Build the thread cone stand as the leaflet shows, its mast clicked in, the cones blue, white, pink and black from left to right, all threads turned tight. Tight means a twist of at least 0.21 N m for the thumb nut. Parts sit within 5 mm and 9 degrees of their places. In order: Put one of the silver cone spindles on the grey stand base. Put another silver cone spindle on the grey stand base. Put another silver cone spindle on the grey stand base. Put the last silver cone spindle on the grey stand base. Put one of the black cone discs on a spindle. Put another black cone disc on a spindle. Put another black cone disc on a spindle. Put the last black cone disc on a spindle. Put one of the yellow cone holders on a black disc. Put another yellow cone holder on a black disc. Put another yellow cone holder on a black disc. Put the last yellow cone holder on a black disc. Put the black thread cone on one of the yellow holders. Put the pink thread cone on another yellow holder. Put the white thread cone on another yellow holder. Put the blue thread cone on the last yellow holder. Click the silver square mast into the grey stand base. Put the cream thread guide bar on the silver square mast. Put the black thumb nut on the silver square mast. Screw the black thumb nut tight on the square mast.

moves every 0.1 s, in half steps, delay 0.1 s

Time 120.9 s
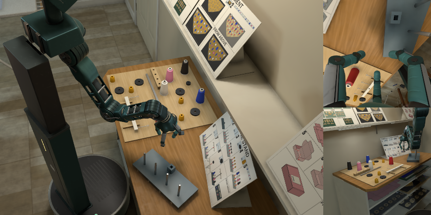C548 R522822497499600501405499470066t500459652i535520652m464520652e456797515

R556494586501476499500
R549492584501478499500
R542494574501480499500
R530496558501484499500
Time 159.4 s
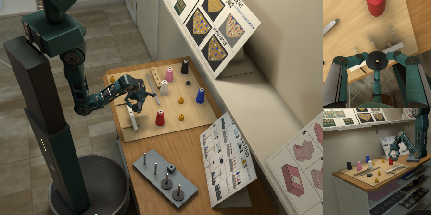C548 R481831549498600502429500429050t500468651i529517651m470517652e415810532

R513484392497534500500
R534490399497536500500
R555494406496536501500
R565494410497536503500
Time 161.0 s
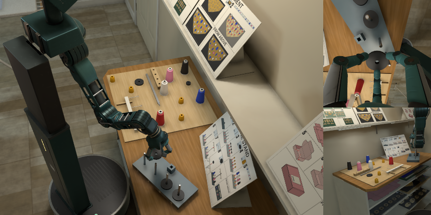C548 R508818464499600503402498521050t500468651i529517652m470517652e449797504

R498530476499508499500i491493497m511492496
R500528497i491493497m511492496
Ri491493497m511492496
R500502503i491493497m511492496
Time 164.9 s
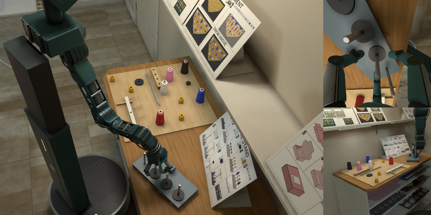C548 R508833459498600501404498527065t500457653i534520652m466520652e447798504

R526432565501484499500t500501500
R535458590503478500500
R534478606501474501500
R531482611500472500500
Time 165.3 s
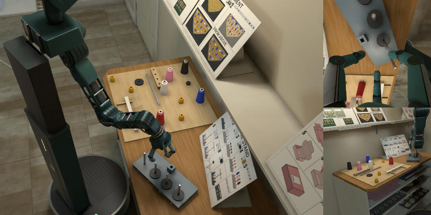C548 R513821471499600501401499517065t500459652i535520652m465520652e450798506

R523484614501472499500
R517484614501472499500
R510484613501472499500
R506484614501470499500
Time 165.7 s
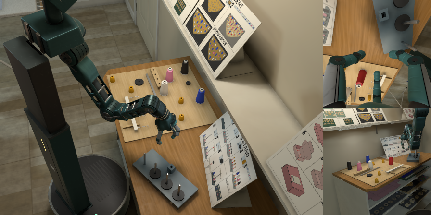C548 R518817494499600501400499496066t500459653i535520652m464521652e453799515

R497484615501470499500
R489486615501470499500
R482486613501470499500
R475484612503470500500
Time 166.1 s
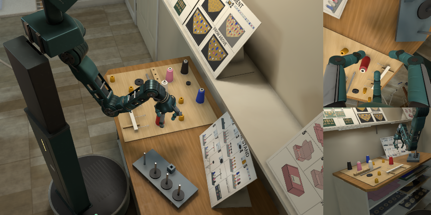C548 R517814521500600500404501472066t500459653i535520652m464521652e452801526

R467484608503470500500
R460486607501468499500
R453486605501468499500
R449488604503468500500
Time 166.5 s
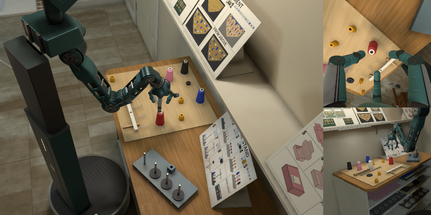C548 R511811541501600501411501454066t500459653i535520652m464521652e450802532

R457498604503468500500
R470510608501466501500
R486524609501466501500
R496534610501466501500
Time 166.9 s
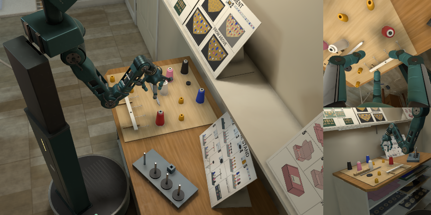C548 R502811566501600501427502432066t500459653i535520652m464521652e446803542

R496540610501468501500
R490542608501468501500
R480544606503470500500
R472544604501470499500
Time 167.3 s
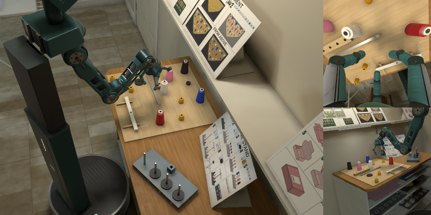C548 R500819589499600501444501417066t500459653i535520652m464521652e444803549

R464546599500470500500
R459546597500470500500
R452548593500472500500
R446548590501472499500
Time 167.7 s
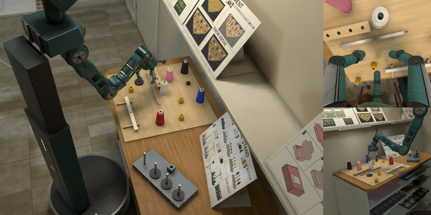C548 R492829609499600500464500407066t500459653i535520652m464521652e441802556

R444550583501474499500
R449552573501476499500
R467552546500484500500
R487548519
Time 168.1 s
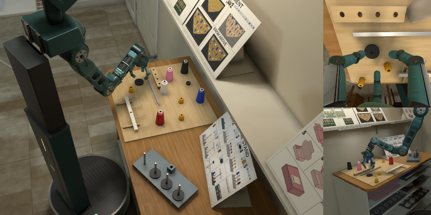C548 R480839626500600499481499402066t500459653i535520652m464521652e437802560

R499530501
R501512499
hold
hold
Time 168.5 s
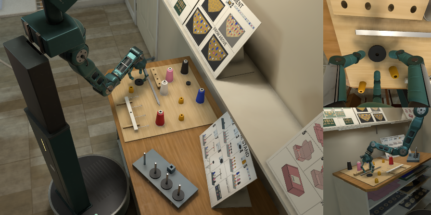C548 R480845627500600499482499402066t500459653i535520652m464521652e437802560

R500520500
R500540500
R499550499
R500544500
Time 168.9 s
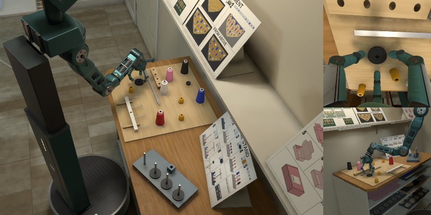C548 R480849627500600499482499402066t500459653i535520652m464521652e436803559

R500528500
hold
hold
Rt500503500i498499500m502499500
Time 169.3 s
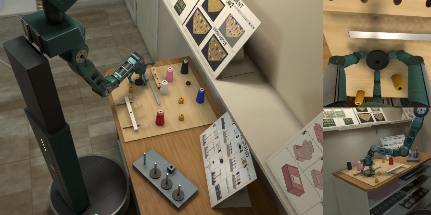C548 R480854627500600500482500402066t500459652i535520652m464521652e436803559

Rt500508500i493496500m507496500
Rt500502500i499500500m501499500
Rt500505499i495497499m506497499
Rt500509498i491495498m511494498
Rt500510497i489494497m513492497
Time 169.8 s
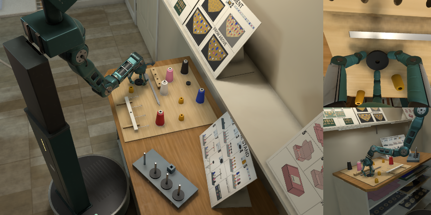C548 R480854627500600500482500402059t500463652i531518652m466520652e436803558

R500504497t500509498i491495498
R500494497t500509498i492495498m511494497
R500480497
R500460500t500508498
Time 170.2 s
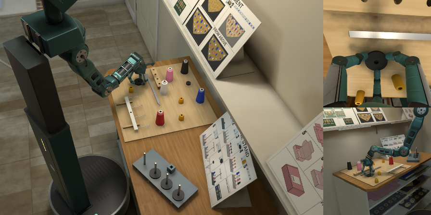C548 R480853627499600499482499402050t500466652i528516651m470517651e436803558

R500450500
R501454501
R500466500
R500482500
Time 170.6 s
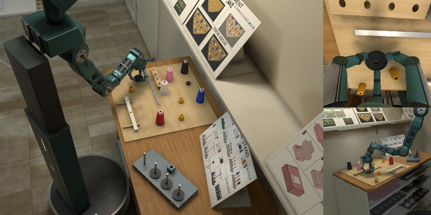C548 R480845627500600500482500402050t500466652i528516651m470517652e437802559

hold
hold
hold
R510494484500504500500
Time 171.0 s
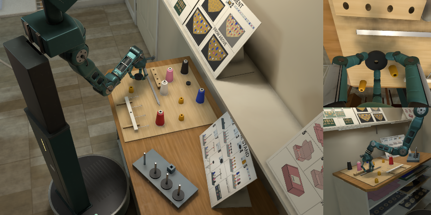C548 R480843627500600499482499402050t500466652i528516651m470517652e437802560

R522488466501510501500
R538480444501516501500
R547472426501520501500
R551468413501524501500
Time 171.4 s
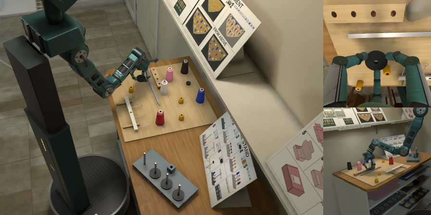C548 R487839616499600501472500404050t500466652i528516651m470517652e438803555

R547468406501526501500
R540468405499526501500
R534468402499528501500
R527468398499528501500
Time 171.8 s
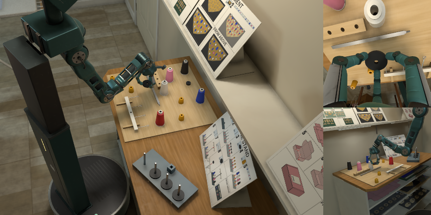C548 R495832596498600502454501411050t500466652i528516651m470517652e439805548

R520468397499526499500
R513468395499528499500
R504468395499528501500
R497468394499528501500
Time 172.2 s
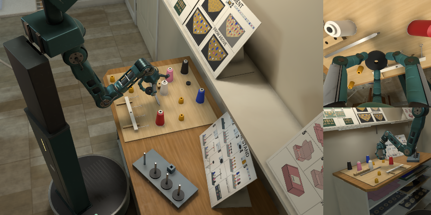C548 R498826577499600503439502420050t500466652i528516651m470517652e438806542

R490470395497528500500
R487472395497530500500
R487474395496530501500
R502480395496530501500
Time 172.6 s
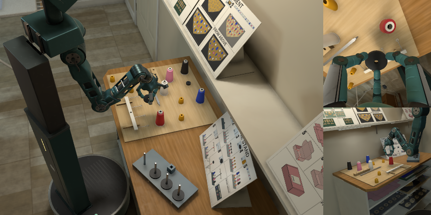C548 R496820555499600503424501435050t500466652i528516651m470517652e435807536

R517490394497530500500
R528496391497530500500i492494497
R530496392496528501500
R524496392496526501500
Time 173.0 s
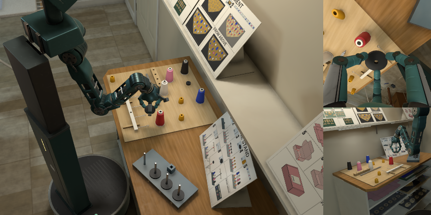C548 R500818533499600502412500453050t500466652i528516651m470517652e437807530

R516496392497526500500
R506496391497526500500
R499496390497526500500
R493496390497526500500
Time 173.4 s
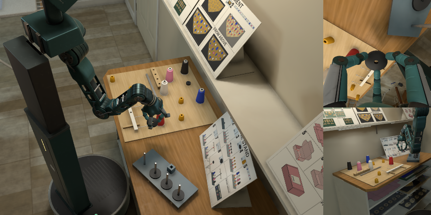C548 R502817508499600501404499472050t500466652i528516651m470517652e442805521

R486496391497526500500
R479496393497526500500
R472496394497524500500i492494497m510494498
R469500400497524500500i492494497
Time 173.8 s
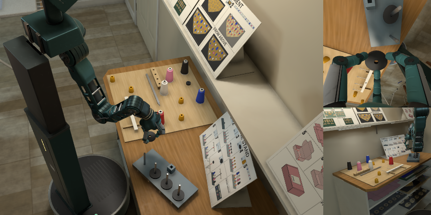C548 R499816488499600500401499488050t500466652i528516651m470517652e442803515

R471506413497520500500i492494497
R481522445497514500500i492494497m510494497
R491534477i492494497
R499528499i492494497
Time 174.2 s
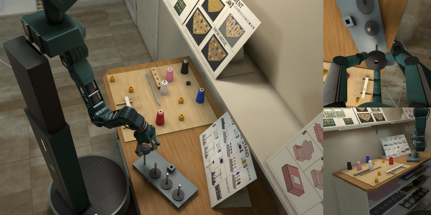C548 R494819472499600500400499501050t500466652i528516651m470517652e440802508

Ri492494497
Ri492494497
Ri492494497
R499502499i492494497
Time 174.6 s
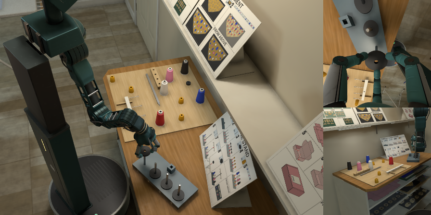C548 R494822473499600499400499501050t500466652i528516651m470517652e438803510

R500512500503500500500i492494497
R500522500506500503500i492494497
R500524500i492494497
R500522500i492494497
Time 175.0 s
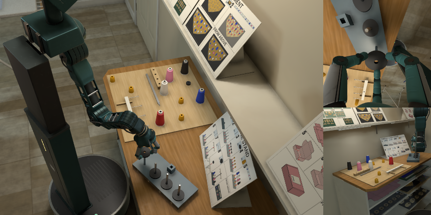C548 R494825473498600501400498501050t500466652i528516651m470517652e438803510

R500532500i492494497
R500544500i492494497
R500560500i492494497
R500570500i492493497
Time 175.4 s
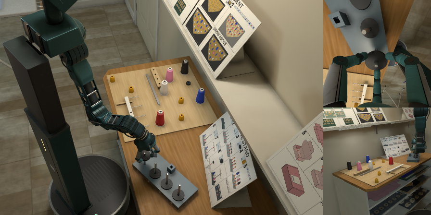C548 R494832473498600502400498501050t500466652i528516651m470517652e436804512

R500570500i492493497
R499562499i493493497
R500546500i493493497
R499532501i493493497
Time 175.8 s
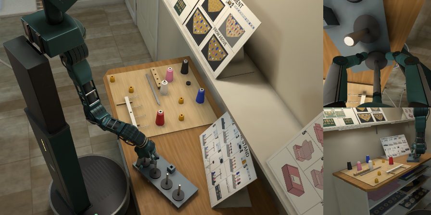C548 R494846472497600502400497501050t500466652i528516651m470517652e432806515

R499516501i493493497
Ri493493497
R500502500i493493497m510494496
Ri493493497
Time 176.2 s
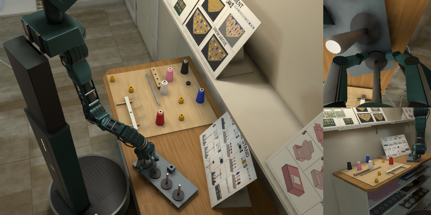C548 R494849473498600501400498501050t500466652i528516651m470517652e431807516

Rt500505499i494495498m508495497
Rt500502500i498498500m503498500
Rt500499500i501500500m500500501
Rt500498500i501501500m499501500
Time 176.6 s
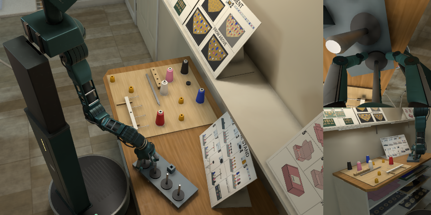C548 R494849472498600501400498501052t500466652i529517652m469518653e431807516

Rt500498500i501501500m499501500
R500502500t500497500i502501500m498501500
Rt500495500i503502500m497502500
Ri504502500m496502500
